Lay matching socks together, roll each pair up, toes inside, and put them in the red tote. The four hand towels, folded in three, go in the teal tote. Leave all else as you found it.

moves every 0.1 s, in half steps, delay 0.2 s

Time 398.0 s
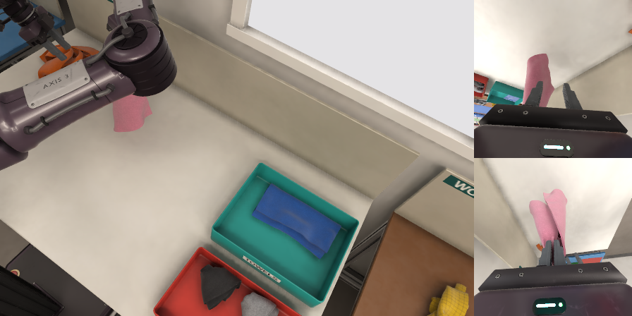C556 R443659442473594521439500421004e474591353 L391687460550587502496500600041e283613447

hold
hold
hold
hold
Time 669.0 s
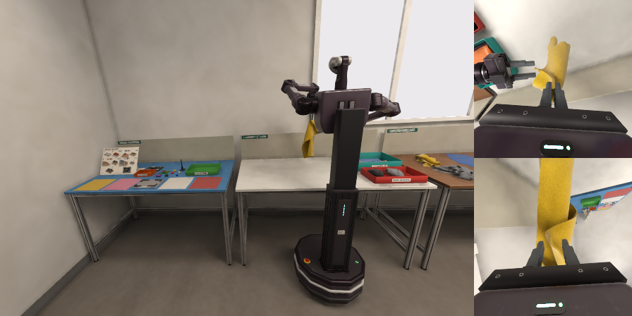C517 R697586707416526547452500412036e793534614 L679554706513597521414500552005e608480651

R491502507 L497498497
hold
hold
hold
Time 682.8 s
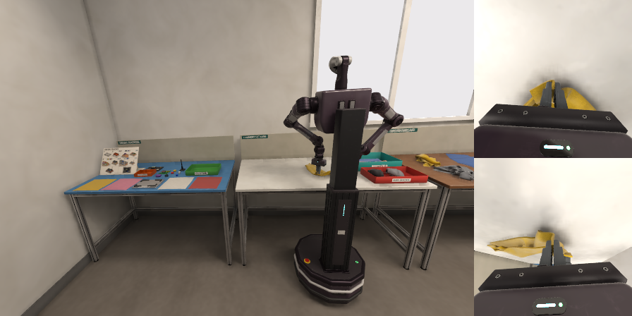C517 R705663636438573529470513405003e791551604 L674664636503600501429502570005e614549654

hold
hold
hold
hold
L485494498499498504500
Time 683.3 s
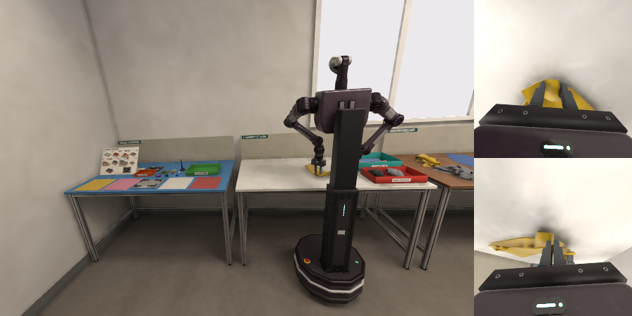C517 R706662636439573530470513406003e792550604 L673665636503600501429501571030e614549654

L472490497498496509500
L474482497498490509500
L486476494499482504500
L494476493501476502500
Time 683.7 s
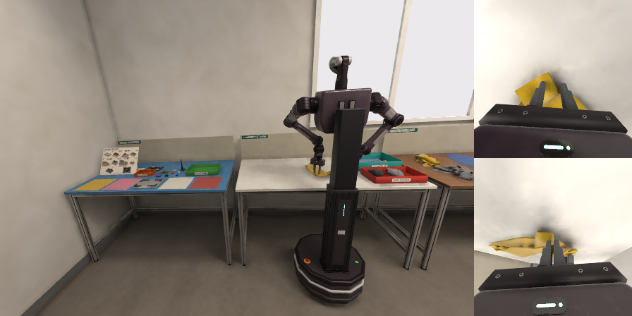C517 R706662636438573530470513406003e792550603 L669663636498600500427499568030e613548654

L498482492501474502500
L500486494500474500500e496500499
L498486494502472499500
L501486496502472499500e488512493
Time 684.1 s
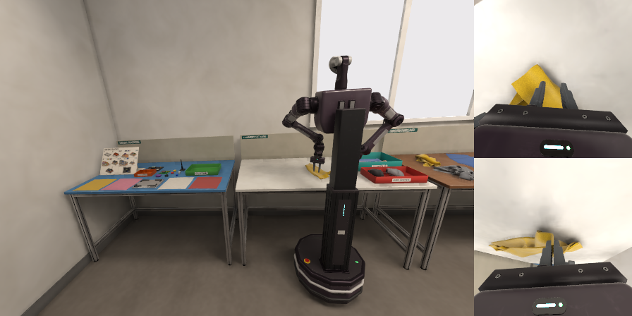C517 R706662636438573530470513406003e792550603 L669659635497600499416498555030e611548654

L502490493500472500500e484524486
L505494495500472500500e488522487
L505494496502472499500
L505496496502478499500
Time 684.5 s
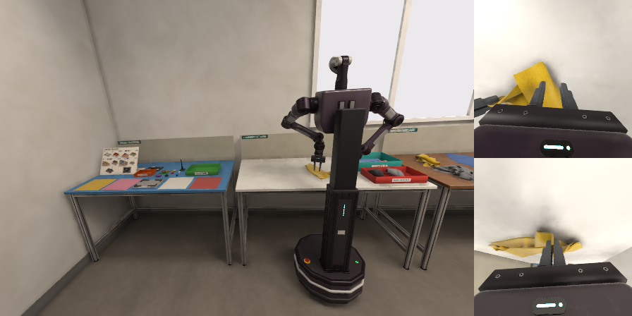C517 R706662636438573530470513406003e792551603 L669656634497600499407498535030e609551652

L505498496500484500500
hold
hold
hold
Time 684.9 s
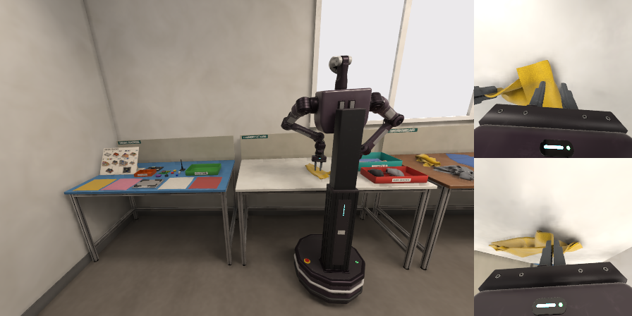C517 R706662636438573530470513406003e792550603 L671656634497600499402497521030e608553651

hold
L498498499500514500496
R498500499 L498496499500530500500
L499494498500546500500
R498500501 L500492500499558498500e513474515
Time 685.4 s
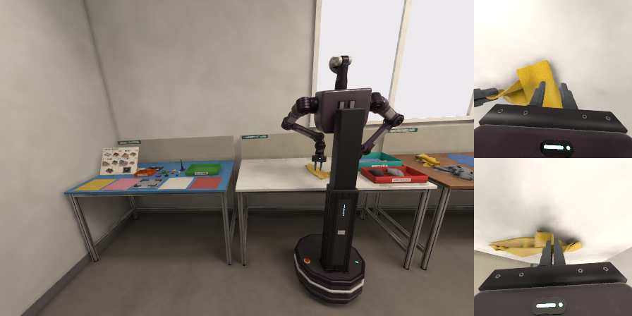C517 R706662636439573530470513406003e792550603 L671656634497600499404497528030e608553651

R498500501 L500492500499564498500e515470517
R498500501502502499500 L500492500499566498500e514472515
R500500500 L499492498499566498500e514474513
L499492498499566498500e511476511
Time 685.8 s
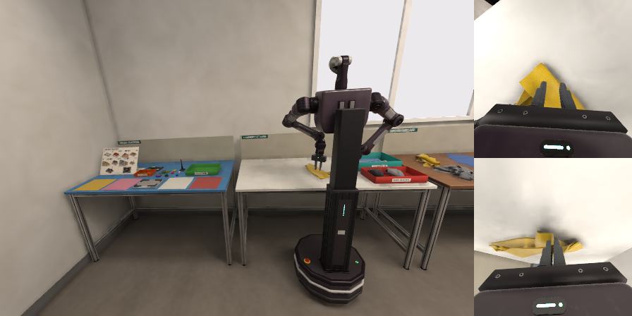C517 R706663636439573530469513406003e791551604 L671654634498600500426498567026e611548654

R500500500502500499500 L499494498499564498500e515476510
R498500501 L500494500500564500500
R498502501 L500496500500566500500
R498500501500502500500 L501498498499566498500
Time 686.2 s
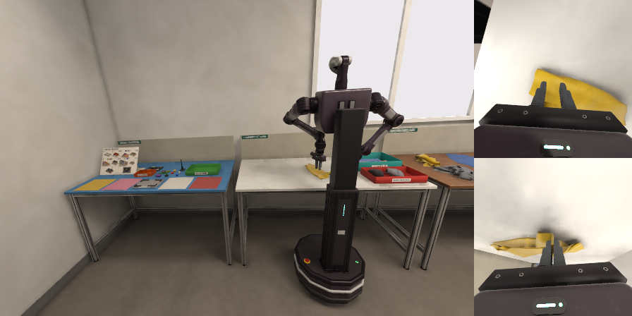C517 R706663636439573532469515406003e791551603 L671653634499600501467499594026e614543656

R498500501502502499500 L499498498499564498500
L499498498500564500500e507492502
L499498498500566500500
R500502500500502500500 L501498498500566500500e500502500
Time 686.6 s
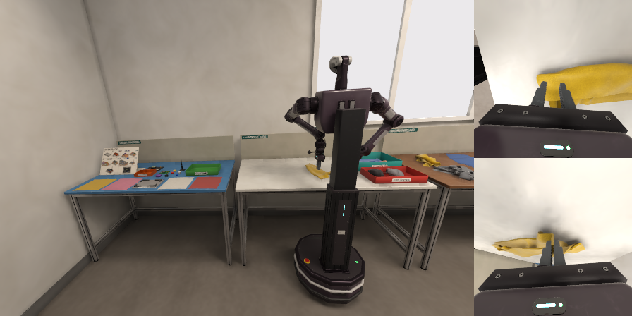C517 R706663637439572533468515406003e791552603 L672653634500600501517499599026e617538658

R500502500502502499500 L501498498500566500500
L499500498500564500500e498506499
R498500501 L501500498500564500500
R498500501500502500500 L501500496500566500500e506502498
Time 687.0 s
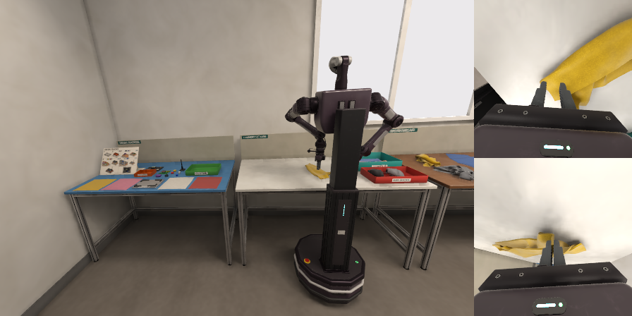C517 R706664637440572534467516407003e791552603 L673652634500600501563500578026e618538658

R498500501502502499500 L503498497500566500500e504500499
L503500497500564500500
R498500501 L503500497500566500500e506500500
R500500500502502499500 L503498497502566499500e502504499
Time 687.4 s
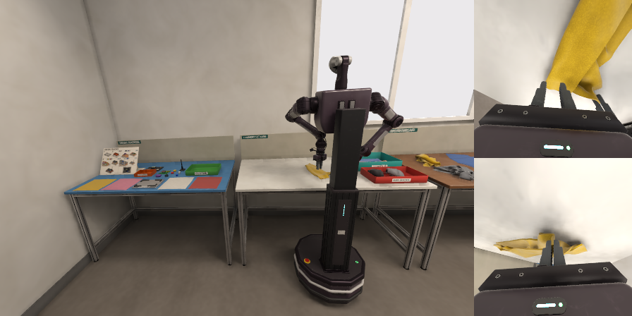C517 R706664637440572535467517407003e791552603 L674652633500600500592500539026e619538658

L503500497503564497500e494504500
R498500501 L507500496507564494500e498502499
R498502501502502499500 L510502493510564493500e495508497
R498500501 L514504492512564492500e488518495
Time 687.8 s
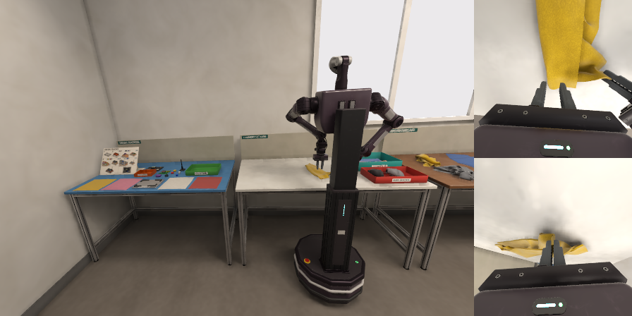C517 R707664638441572536466518408003e791553603 L675653633502600502599499490026e620538658

R498500501 L518506489510564491500e486516496
L519508486510564491500e486518494
R498500501502502499500 L521510486512564490500e486518494
R500500500 L522512481512564490500e483524490
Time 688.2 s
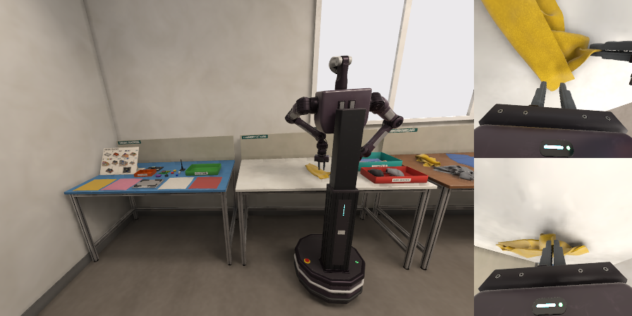C517 R707665638441572537465519408003e790553603 L679654631510599507582496444026e618541657

R500502500502502499500 L523512479510564491500e476528488
L523512479510562491500e485522490
R498500501 L520508484509552493500e492514494
L515506487507536494500e492512494
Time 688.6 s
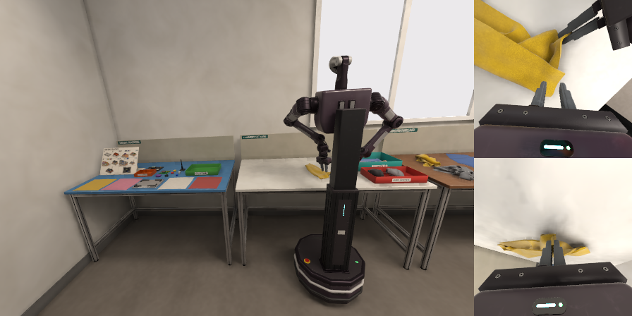C517 R707665639441571538464520409003e790554603 L684657628520598508546498411026e615546655

L506504492503518497500e493508496
L499500496
hold
L498498499499500498500
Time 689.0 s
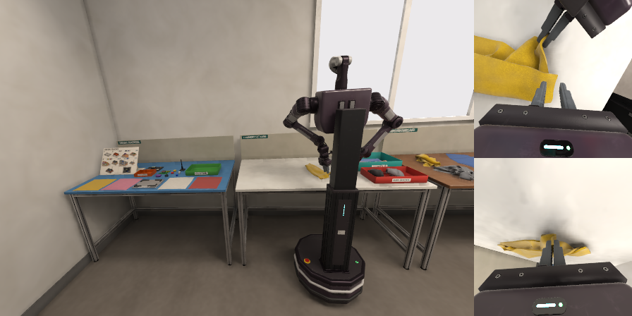C517 R707665639442571538464520409003e790554603 L687658626524597507525501403026e613549653

hold
hold
L503508495
L506516492501500502500
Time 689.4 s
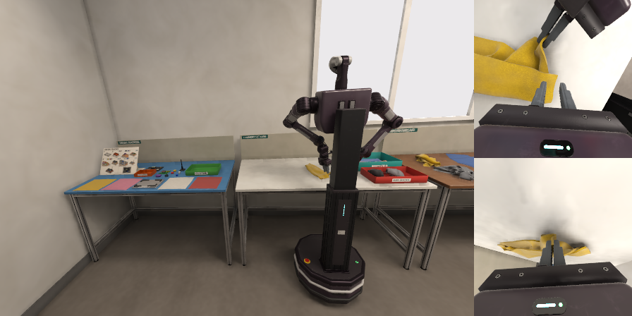C517 R707665639442571538464520409003e790554603 L687658626525597507525500403026e613549653

L507526490
L509532489499502502500
L505536495e508528483
L501536498e494534479
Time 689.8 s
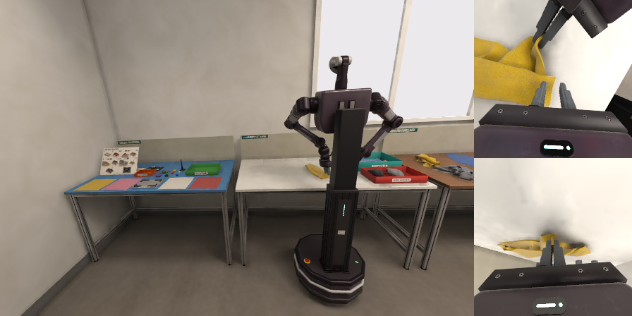C517 R707665639442571538464520409003e790554603 L689663624524597506524500403026e616552652

L498530499e494526485
L498522499
L498510501
hold
